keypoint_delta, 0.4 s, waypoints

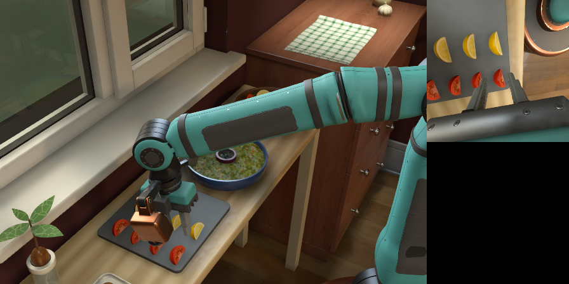R -77 810 773, 15 99 -6, 91 -16 -39, 37. Camera 885, 0 60 80, 100 0 0

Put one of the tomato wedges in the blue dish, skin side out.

R489519476503501496504499498
